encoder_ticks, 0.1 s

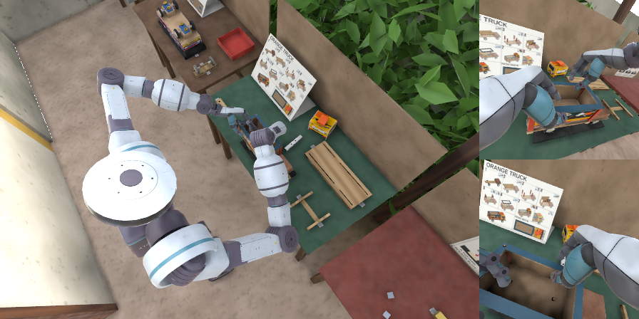R joints 58 12 -57 106 18 -89 69, 654 168 182, 1 27 -96, 100 -1 1, 19, tips 22 31 153, 23 86 155, 9 55 89. L joints 68 83 -84 119 101 -10 30, 553 272 180, 1 -75 -66, -100 1 -2, 19, tips 21 -31 153, 22 -86 154, 9 -54 89. Torso joints 543. Base. Camera 197 -449 1574, 16 39 -91, 84 -54 -9
2703,2189,1401,3259,2257,1037,2839,19,22,31,153,23,86,155,9,55,89,2822,2997,1092,3406,3197,1938,2384,19,21,-31,153,22,-86,154,9,-54,89,543,0,0,2048

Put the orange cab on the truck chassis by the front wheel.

2722,2188,1416,3275,2278,1007,2834,21,22,29,154,23,86,155,9,54,92,2824,3021,1120,3407,3295,1908,2301,21,21,-29,153,22,-86,154,9,-54,91,543,0,0,2048
